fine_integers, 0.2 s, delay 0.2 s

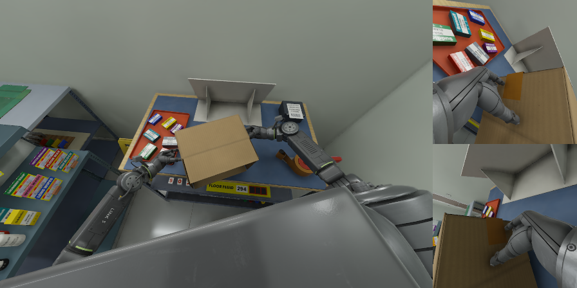R 475 -223 1012, -13 99 -4, 86 9 -51, 44, tips 10 0 106, 12 77 107, 5 37 55, -8 33 51, -18 33 46. L 444 64 1013, 6 -99 -8, -85 -10 51, 49, tips 9 3 105, 12 -80 106, 5 -37 56, -8 -34 51, -18 -33 46. Base. Head -14 58. Camera 120 -17 1559, 52 -13 -85, -24 -97 0
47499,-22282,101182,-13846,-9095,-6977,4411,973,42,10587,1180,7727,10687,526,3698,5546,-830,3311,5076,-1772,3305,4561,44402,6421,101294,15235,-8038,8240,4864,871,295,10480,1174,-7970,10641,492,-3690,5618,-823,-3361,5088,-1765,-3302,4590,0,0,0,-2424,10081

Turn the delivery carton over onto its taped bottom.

48100,-20980,98695,-14736,-2048,-3409,2942,1241,997,10692,1245,6904,10801,525,3695,5496,-822,3472,4824,-1787,3481,4316,43458,6517,98737,15320,-188,5604,3364,1309,-32,10516,1291,-7844,10638,592,-3690,5418,-825,-3366,4934,-1774,-3402,4349,-4,2,1,-2431,10067
